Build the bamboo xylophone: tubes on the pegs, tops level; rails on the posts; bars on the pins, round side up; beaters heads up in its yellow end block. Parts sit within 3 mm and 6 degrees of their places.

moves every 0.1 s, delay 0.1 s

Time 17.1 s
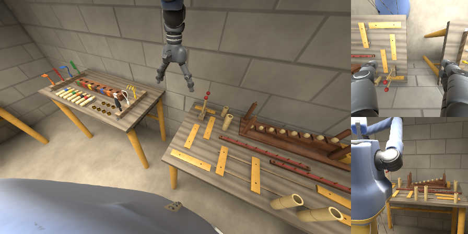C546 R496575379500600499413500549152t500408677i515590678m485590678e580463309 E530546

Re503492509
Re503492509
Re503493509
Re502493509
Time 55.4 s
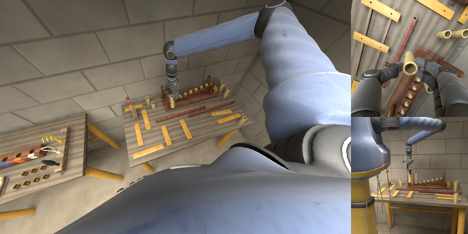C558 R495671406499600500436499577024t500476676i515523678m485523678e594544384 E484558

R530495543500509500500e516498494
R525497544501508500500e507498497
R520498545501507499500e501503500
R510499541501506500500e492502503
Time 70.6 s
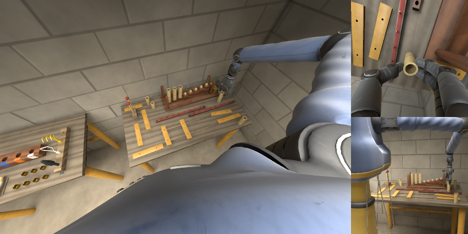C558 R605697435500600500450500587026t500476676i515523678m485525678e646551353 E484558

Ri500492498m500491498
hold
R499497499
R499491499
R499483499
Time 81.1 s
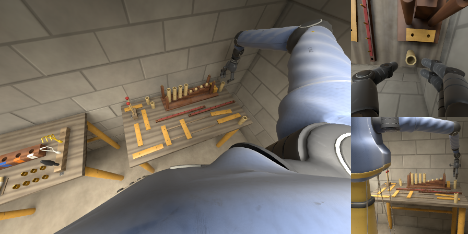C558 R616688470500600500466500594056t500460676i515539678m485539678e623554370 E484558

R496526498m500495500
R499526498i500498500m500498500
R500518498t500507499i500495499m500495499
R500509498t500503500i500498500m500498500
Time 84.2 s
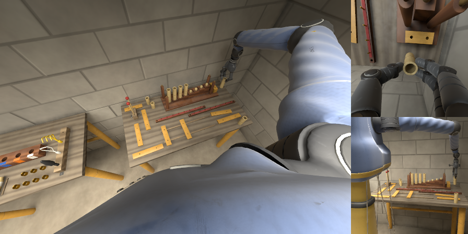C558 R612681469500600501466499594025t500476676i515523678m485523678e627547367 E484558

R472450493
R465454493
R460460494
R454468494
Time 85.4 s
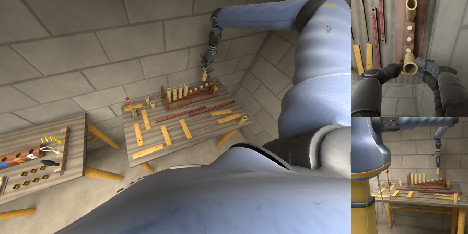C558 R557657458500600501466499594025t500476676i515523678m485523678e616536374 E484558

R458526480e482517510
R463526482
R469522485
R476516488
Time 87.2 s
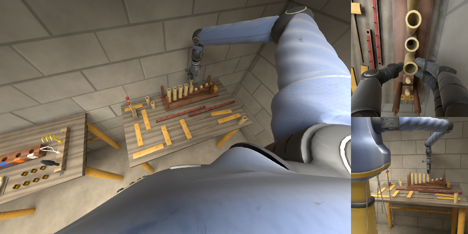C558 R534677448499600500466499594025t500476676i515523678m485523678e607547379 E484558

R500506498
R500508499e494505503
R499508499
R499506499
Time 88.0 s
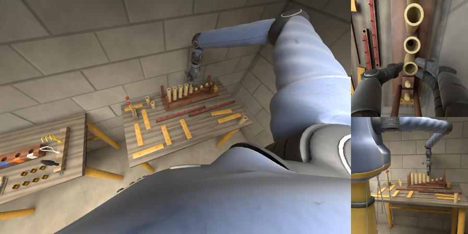C558 R534681448499600501466499594025t500476676i515523678m485523678e606548379 E484558

Rt500511496i500491497m500491497
Rt500504499i500497499m500497499
Rt500499500i500501500m500501500
Rt500498500i500502500m500502500
Rt500497500i500503500m500503500
Rt500496500i500504500m500504500
Rt500492500i500508500m500508500
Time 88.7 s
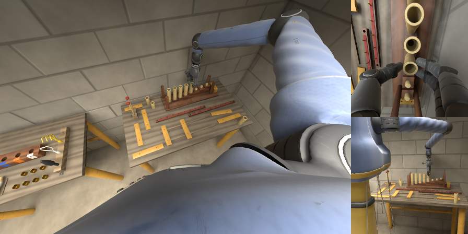C558 R534682448499600500466499594032t500472677i515527678m485527678e606548379 E484558

hold
hold
hold
hold
hold
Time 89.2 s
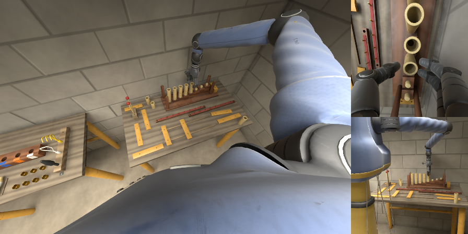C558 R534681448499600501466499594045t500465677i515533678m485533678e606548379 E484558

R499490499t500494500i500506500m500506500
R500482498
R502477496
R506478493
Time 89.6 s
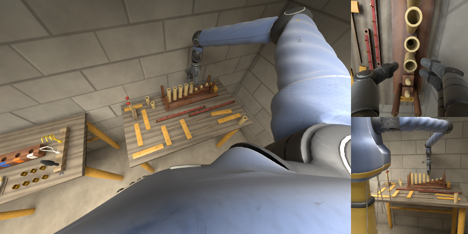C558 R535676448499600501466499594056t500460677i515539678m485538678e608546378 E484558

R518479485
R532483476500500499500e533489484
R541487469e541491478
R543491467e542495475
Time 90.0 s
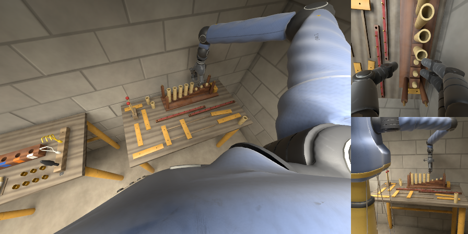C558 R547669439499600502466498594057t500460677i515539678m485539678e622541371 E484558

R545498465
R544502466
R543505466
R543507465e538504468
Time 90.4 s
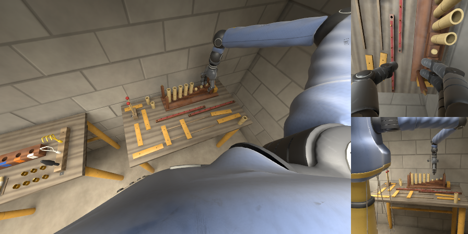C558 R566670425499600501466498594057t500459677i515539678m485539678e641542357 E484558

R543508465e536505467
R544509465e535505465
R544510466499500500500
R544511466
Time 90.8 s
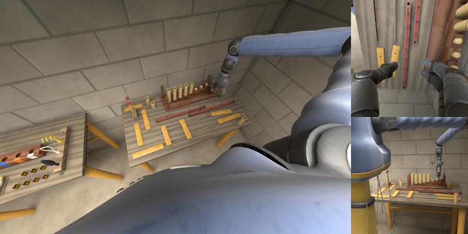C558 R585675411499600501466499594057t500459677i515539678m485539678e657544342 E484558

R544511467
R544511467
R545511466
R545510466
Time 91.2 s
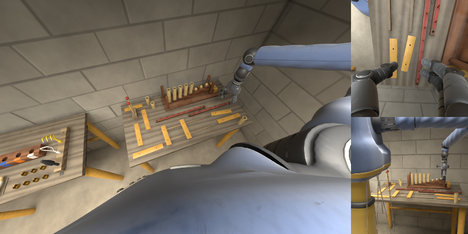C558 R604680397499600501466499594057t500459677i515539678m485539678e670547324 E484558

R545509467
R544509468
R545509468
R544507469
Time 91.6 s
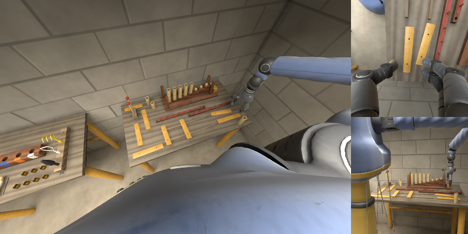C558 R624685384499600500466499594057t500459677i515539678m485539678e680549305 E484558

R539505471
R533503475
R525502481
R516503487e503503486
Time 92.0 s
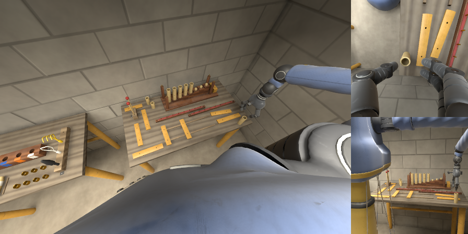C558 R638687374499600501466499594057t500459677i515539678m485539678e685549290 E484558

R507504493e500504496
R501505498500500499500e499503503
R499504499
R499502498
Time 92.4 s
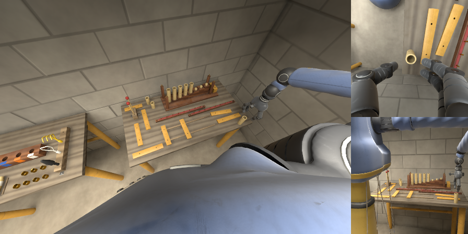C558 R640689372500600500466500594057t500459677i515539678m485539678e685549289 E484558

hold
hold
R499498499
hold
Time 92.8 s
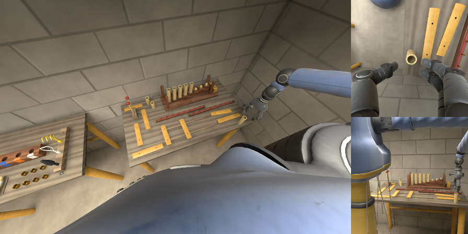C558 R641689372500600500466500594057t500459677i515539678m485539678e685549289 E484558

hold
hold
R496504499t500505500i500495500m500495500
R493509499
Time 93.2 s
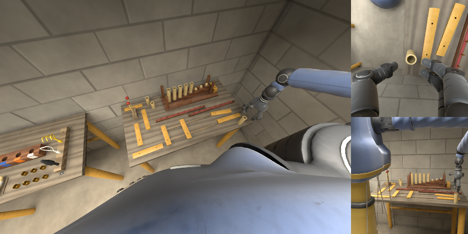C558 R640690372500600500466500594056t500460677i515539678m485539678e685549290 E484558

R495513499t500505500i500495500m500495500
R498516499t500504499
R500519498t500501500i500499500m500499500
R499519499500500500500i500499500
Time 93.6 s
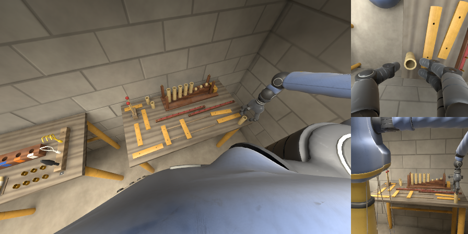C558 R639698372500600500466500594046t500466676i515534678m485534678e683550295 E484558

R499514498
R499507499
R499502499
hold
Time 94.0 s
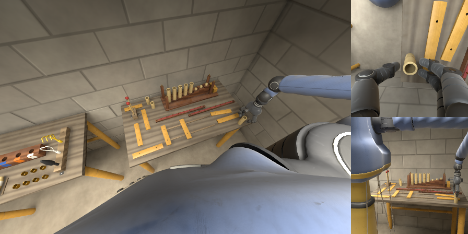C558 R639703372500600500466500594046t500465676i515534678m485534678e682550297 E484558

R500498498
hold
Rt500504500i500496500m500496500
Rt500505500i500495500m500495500
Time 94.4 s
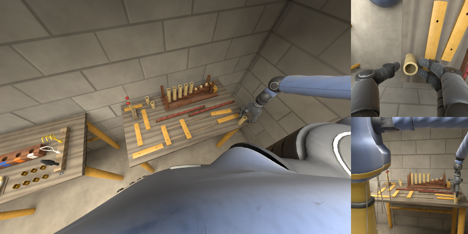C558 R639703372500600500466500594045t500465676i515533678m485533678e682550297 E484558

Rt500505500i500495500m500495500
Rt500505500i500495500m500495500
Rt500505500i500495500m500495500
Rt500505500i500495500m500495500
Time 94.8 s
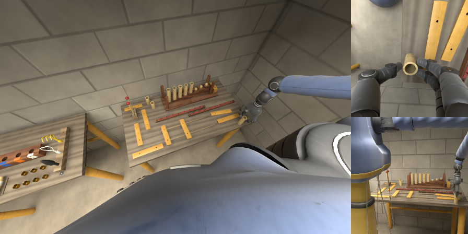C558 R639703372500600500466500594032t500472676i515527678m485527678e682550297 E484558

Rt500505500i500495500m500495500
Rt500501500i500495500m500495500
Rt500503499i500498499m500498499
Rt500508497i500494498m500495498
Rt500514495i500491497m500491497
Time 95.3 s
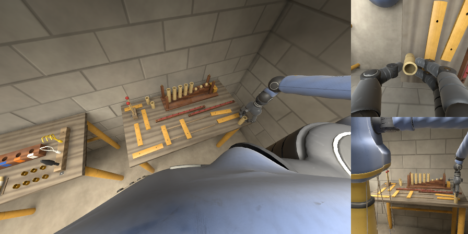C558 R639703372500600500466500594027t500474676i515523678m485524678e682550297 E484558

Rt500515495i500490497m500490497
Ri500489496m500489496
hold
hold
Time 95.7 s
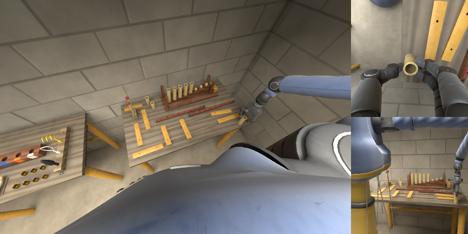C558 R639703372500600500466500594025t500476676i515523678m485524678e682550297 E484558

R499491499m500489497
R497485500
R489485508
R478488517
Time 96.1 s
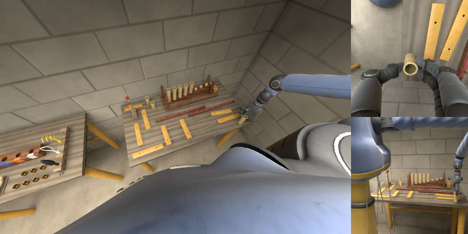C558 R637699374500600500466500594025t500476676i515523678m485524678e682550297 E484558

R468487526
R462484531
R460481533
R459480533
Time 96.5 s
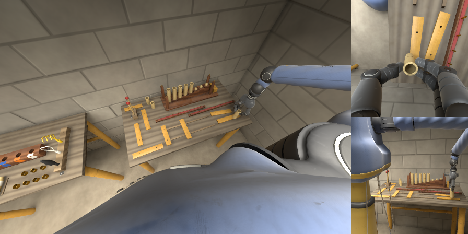C558 R622693386500600500466500594025t500476676i515523678m485524678e677550311 E484558

R459479533e480495539
R460480533
R459480534
R459482533500500501500
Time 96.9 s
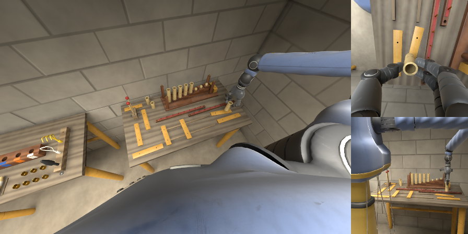C558 R605685401500600500466500594025t500476676i515523678m485524678e667548328 E484558

R459482535501500501500
R459483534e470495539
R458485535
R458486536
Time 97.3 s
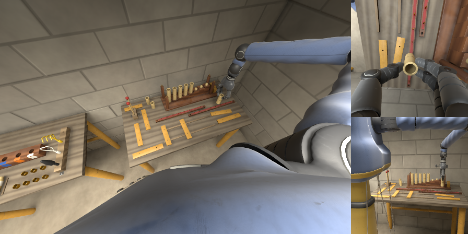C558 R588679416499600500466500594025t500476676i515523678m485524678e655546344 E484558

R459488536
R459489536501500500500e462497536
R458490535
R458490535
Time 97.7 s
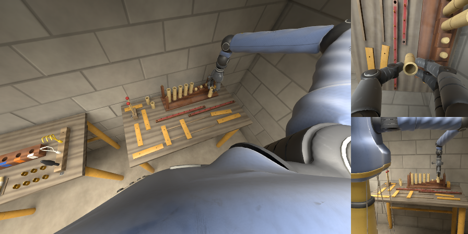C558 R571675432499600500466499594025t500476676i515523678m485524678e639545359 E484558

R458492535
R460493534e456500530
R464494530
R469495525
